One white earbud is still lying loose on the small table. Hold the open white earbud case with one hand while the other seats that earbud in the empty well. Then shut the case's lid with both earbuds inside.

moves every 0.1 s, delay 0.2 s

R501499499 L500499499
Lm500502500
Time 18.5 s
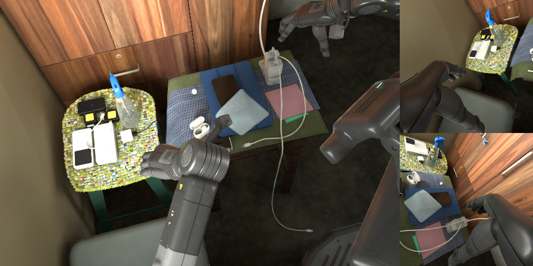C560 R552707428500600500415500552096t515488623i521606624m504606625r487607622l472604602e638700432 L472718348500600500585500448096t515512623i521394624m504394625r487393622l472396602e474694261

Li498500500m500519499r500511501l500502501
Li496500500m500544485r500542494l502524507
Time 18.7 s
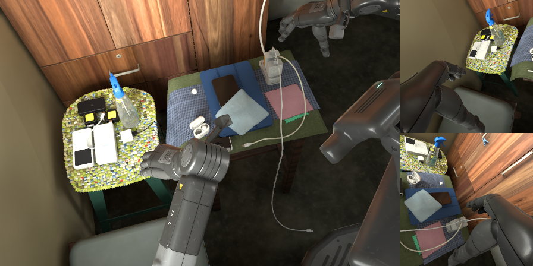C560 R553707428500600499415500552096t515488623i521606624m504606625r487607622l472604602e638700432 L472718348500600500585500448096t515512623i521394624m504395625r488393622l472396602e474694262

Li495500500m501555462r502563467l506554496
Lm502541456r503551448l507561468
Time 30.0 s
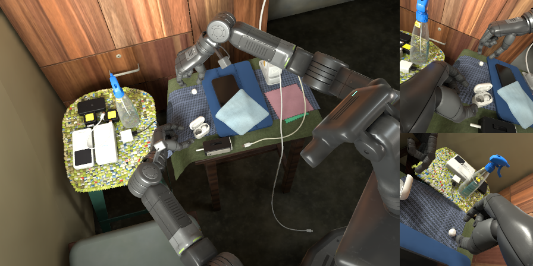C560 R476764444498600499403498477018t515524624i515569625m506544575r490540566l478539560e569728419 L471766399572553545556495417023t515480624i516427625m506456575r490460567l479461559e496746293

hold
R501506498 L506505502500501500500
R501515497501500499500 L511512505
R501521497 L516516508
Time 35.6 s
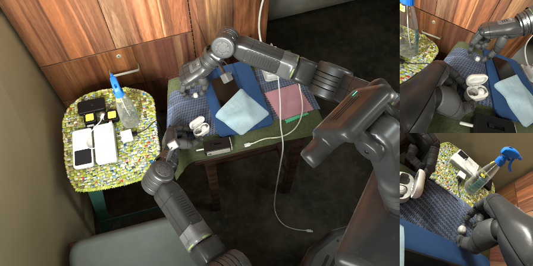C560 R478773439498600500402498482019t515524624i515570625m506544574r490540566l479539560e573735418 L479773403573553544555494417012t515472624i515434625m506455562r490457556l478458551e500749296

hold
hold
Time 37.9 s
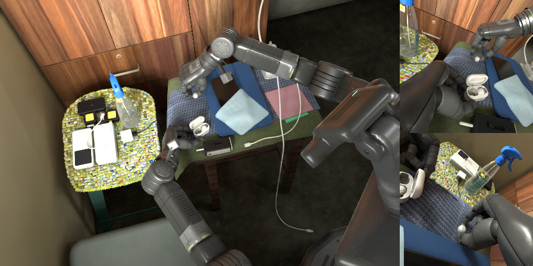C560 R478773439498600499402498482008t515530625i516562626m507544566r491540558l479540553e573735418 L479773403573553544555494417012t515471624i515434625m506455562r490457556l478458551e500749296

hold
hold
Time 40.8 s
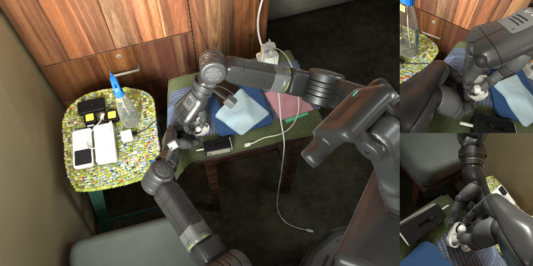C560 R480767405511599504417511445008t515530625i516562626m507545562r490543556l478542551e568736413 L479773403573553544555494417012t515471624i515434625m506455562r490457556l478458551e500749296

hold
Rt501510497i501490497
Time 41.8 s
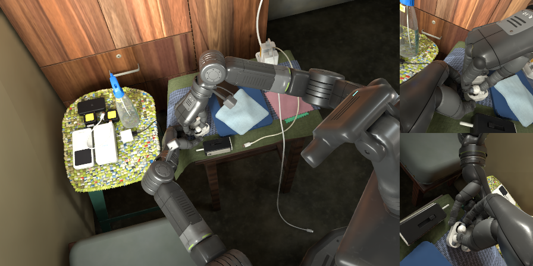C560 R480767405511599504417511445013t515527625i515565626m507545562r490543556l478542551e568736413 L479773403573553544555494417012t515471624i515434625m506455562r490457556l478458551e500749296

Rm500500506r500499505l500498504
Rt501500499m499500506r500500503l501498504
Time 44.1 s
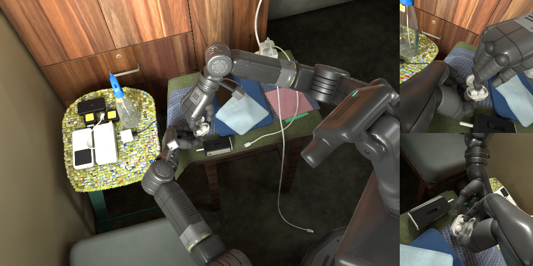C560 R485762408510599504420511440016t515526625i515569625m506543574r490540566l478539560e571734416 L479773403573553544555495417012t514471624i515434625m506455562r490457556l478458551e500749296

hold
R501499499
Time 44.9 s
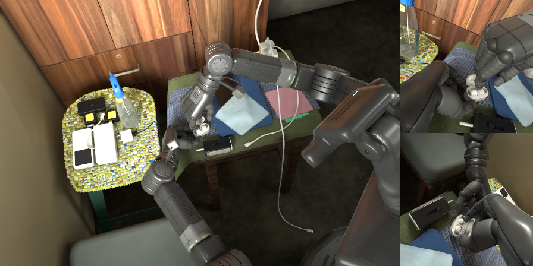C560 R485765407511599504420512440016t515526625i515569625m506543574r490540566l478539560e571736416 L479773403573553544555494417012t514471624i515434625m506455562r490457556l478458551e500749296

R499500501
R498500503i500499500
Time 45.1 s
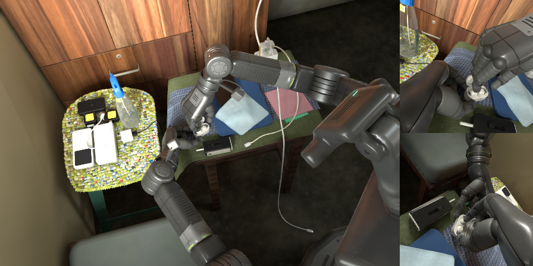C560 R485766407511599504420511441016t515526625i515569625m506543574r490540566l478539560e571736415 L479773403573553544555494417012t514471624i515434625m506455562r490457556l478458551e500749296

R498500503
R498501502
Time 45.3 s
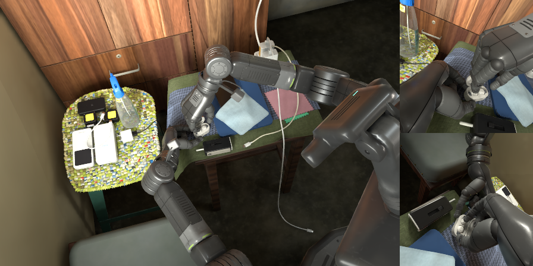C560 R485766408511599504420511441016t515526625i515569625m506543574r490540566l478539560e571736415 L479773403572553544555494417012t514471624i515434625m506455562r490457556l478458551e500749296

R499501502
R500501502
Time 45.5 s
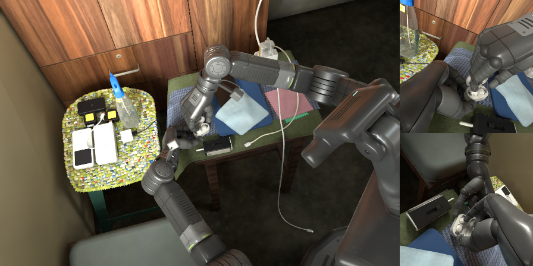C560 R484766408511599504420511441016t515526625i515569626m506543574r490540566l478539560e570736415 L479773403573553544555494417012t514471624i515434625m506455562r490457556l478458551e500749296

hold
R502497500
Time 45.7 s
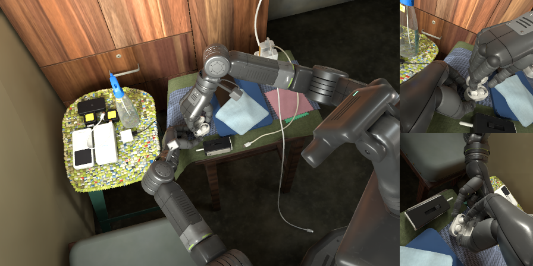C560 R484767408511599504420511441016t515526625i515569626m506543574r490540566l478539560e570735415 L479773403573553544555494417012t514471624i515434625m506455562r490457556l478458551e500749296

R503492499i501498500
R503488498
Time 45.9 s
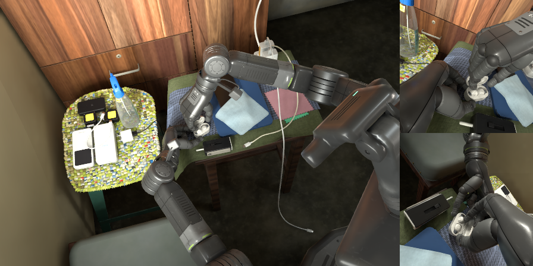C560 R484767409511599504420511441016t515526625i515569626m506543574r490540566l478539560e570735415 L479773403573552544555494417012t514471625i515434625m506455562r490457556l478458551e500749296

R502486498
R501490498
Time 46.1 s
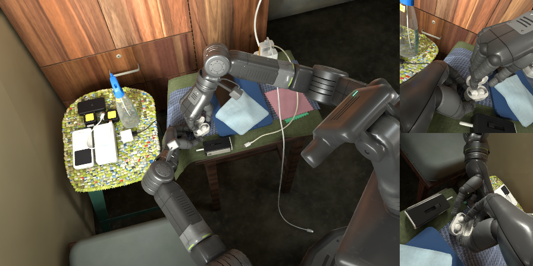C560 R485765409511599504420512441016t515526625i515568626m506543574r490540566l478539560e570735416 L479773403573553544555494417012t514471625i515434625m506455562r490457556l478458551e500749296

Ri499501500
hold
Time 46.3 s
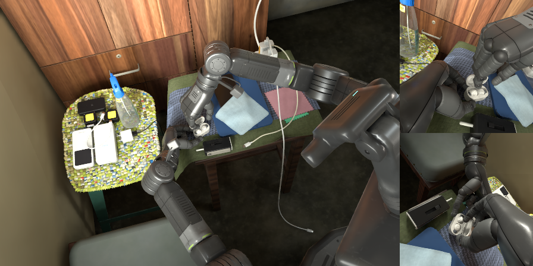C560 R485763409511599504420511441015t515526625i516568626m506543574r490540566l478539560e570734416 L479773403573553544555494417012t514471625i515434625m506455562r490457556l478458551e500749296

hold
R503500494
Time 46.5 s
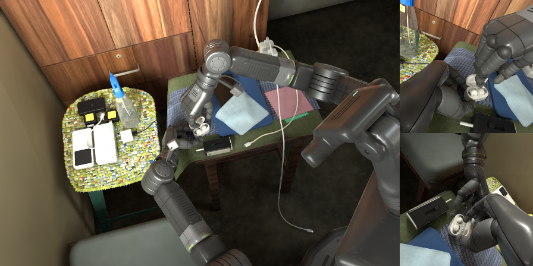C560 R485763408511599504420511441016t515526625i515568626m506543574r490540566l478539560e570734416 L479773403573553544555494417012t514471625i515434625m506455562r490457556l478458551e500749296

R505502490
R506506490
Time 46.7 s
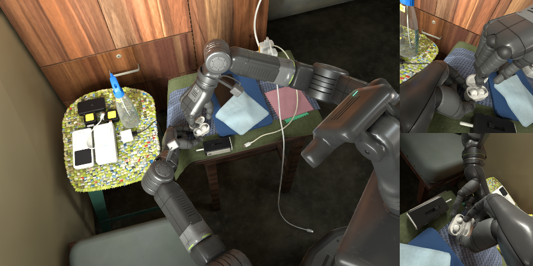C560 R485763408511599504420511441016t515526625i515569626m506543574r490540566l478539560e570734416 L479773403573553544555494417012t514471625i515434625m506455562r490457556l478458551e500749296

R504508493
R502508496
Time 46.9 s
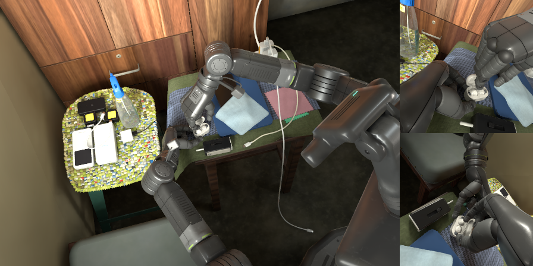C560 R486764406511599504420511441016t515526625i515569626m506543574r490540566l478539560e572736416 L479773403573553544555494417012t514471625i515434625m506455562r490457556l478458551e500749296

R500506499
R499502501
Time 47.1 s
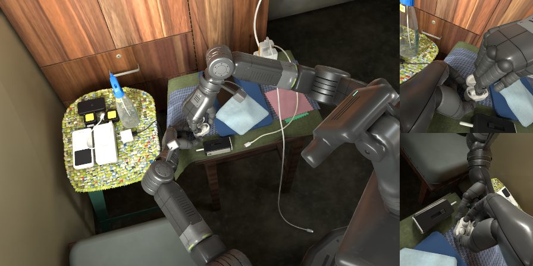C560 R487766405511599504420512441016t515526625i515569626m506543574r490540566l478539560e572737416 L479773403573553544555494417012t514471625i515434625m506455562r490457556l478458551e500749296

R498499502
R498498502
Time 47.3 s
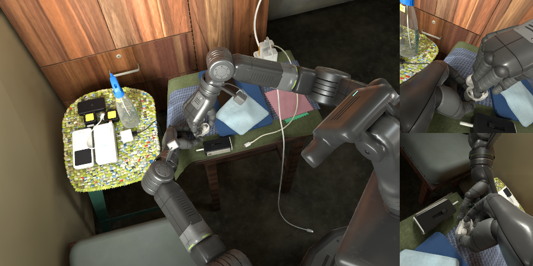C560 R486767405511599504420512441016t515526625i515569626m506543574r490540566l478539560e572737415 L479773403573553544555494417012t514471625i515434625m506455562r490457556l478458551e500749296

R499498502
R500498501
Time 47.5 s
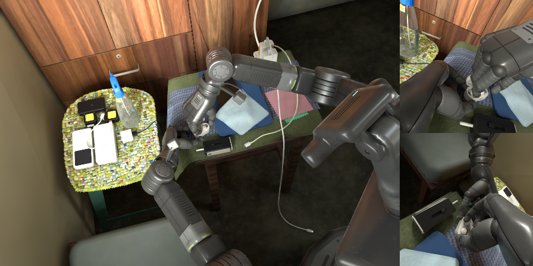C560 R486767406511599504420511441016t515526625i515569626m506543574r490540566l478539560e572737415 L479773403572553545555494417012t514471624i515434625m506455562r490457556l478458551e500749296

R500497501
Ri500499500
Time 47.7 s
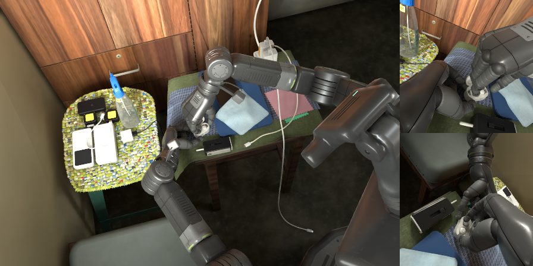C560 R486766406511599504420511441016t515526625i515569626m506543574r490540566l478539560e572737415 L479773403573553545555494417012t515471624i515434625m506455562r490457556l478458551e500749296

R500498500
hold
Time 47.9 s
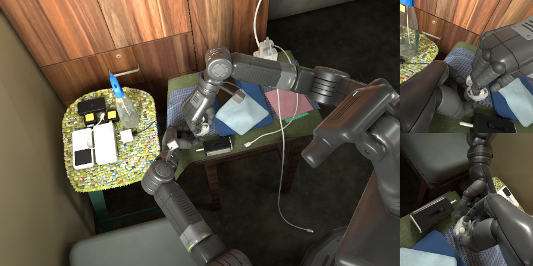C560 R486766406511599504420511441016t515526625i515569626m506543574r490540566l478539560e571736415 L479773403573553544555494417012t515471624i515434625m506455562r490457556l478458551e500749296

hold
R500499500i500500499
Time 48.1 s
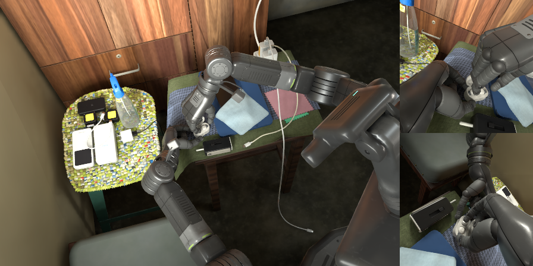C560 R486766406511599504420511441016t515526625i515568626m506543574r490540566l478539560e571736415 L479773403573553544555494417012t515471624i515434625m506455562r490457556l478458551e500749296

R499498501
R499498501
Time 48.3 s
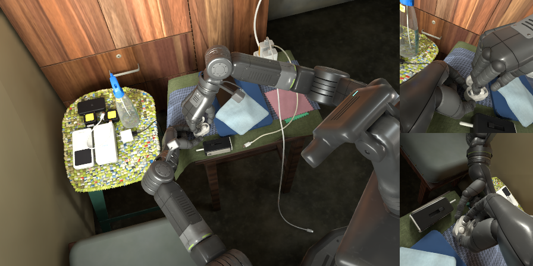C560 R485766406511599504420511441015t515526625i515568625m506543574r490540566l478539560e571736415 L479773403573553544555494417012t515471624i515434625m506455562r490457556l478458551e500749296

R499498501
R499499501i500500501
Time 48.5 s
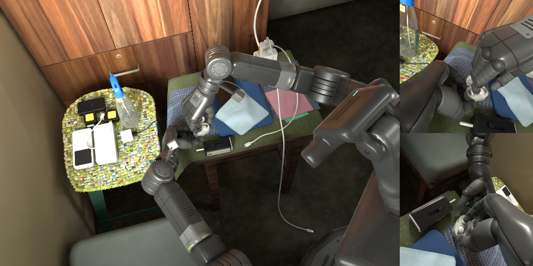C560 R485766407512599504420512441015t515526625i515568625m506543574r490540566l478539560e571736415 L479773403573553544555494417012t515471625i515434625m506455562r490457556l478458551e500749296

R499499502
R499499502
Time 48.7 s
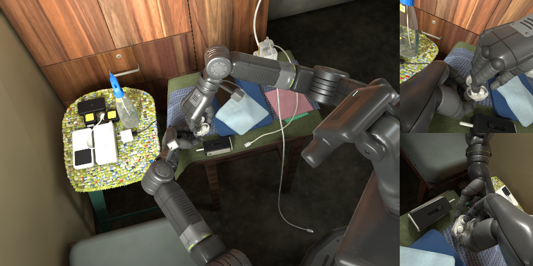C560 R485766407512599504420512441015t515526625i515568625m506543574r490540566l478539560e571736415 L479773403573553544555494417012t515471624i515434625m506455562r490457556l478458551e500749296

R499500502
hold
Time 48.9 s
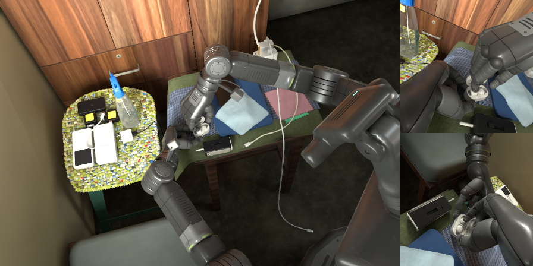C560 R485766408511599504420511441016t515526625i515568626m506543574r490540566l478539560e571736415 L479773403573553544555494417012t515471625i515434625m506455562r490457556l478458551e500749296

R500500500
R501500500
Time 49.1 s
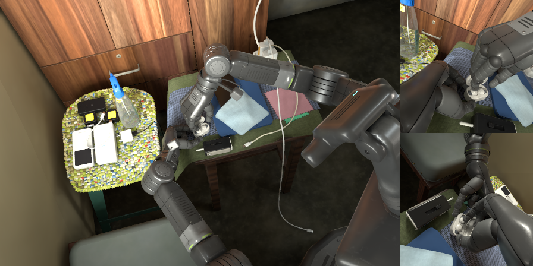C560 R484766408511599504420511441015t515526625i515568626m506543574r490540566l478539560e570736415 L479773403573553544555494417012t515471624i515434625m506455562r490457556l478458551e500749296

hold
R501496500
